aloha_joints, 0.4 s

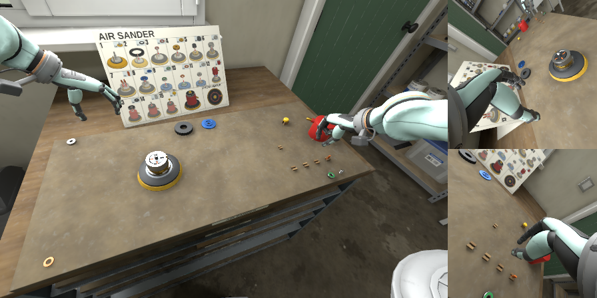R joints 75 125 -81 124 89 -31 41, 439 -461 118, 8 0 -100, 100 -2 8, 5, tips 13 27 105, 13 52 105, 5 36 63. L joints 96 44 -61 57 138 -89 -22, 649 100 165, 0 0 -100, -17 99 0, 62, tips 12 -2 105, 20 -76 105, 5 -77 106. Torso joints 165. Base. Head -21 36. Camera 194 -33 476, 60 -29 -74, -35 -93 8
[1.684, 0.765, -1.061, 0.991, 2.413, -1.550, -0.392, 0.77, 0.012, -0.002, 0.105, 0.020, -0.076, 0.105, 0.005, -0.077, 0.106, 1.313, 2.189, -1.416, 2.168, 1.559, -0.547, 0.711, 0.06, 0.013, 0.027, 0.105, 0.013, 0.052, 0.105, 0.005, 0.036, 0.063, 0.165, 0.000, 0.000, 0.000, -0.369, 0.621]

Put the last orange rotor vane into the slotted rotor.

[1.684, 0.765, -1.061, 0.990, 2.413, -1.551, -0.392, 0.77, 0.012, -0.002, 0.105, 0.020, -0.076, 0.105, 0.005, -0.077, 0.106, 1.300, 2.187, -1.585, 1.974, 1.923, -0.367, 0.121, 0.06, 0.013, 0.027, 0.105, 0.013, 0.052, 0.105, 0.005, 0.036, 0.063, 0.165, 0.000, 0.000, 0.000, -0.368, 0.621]
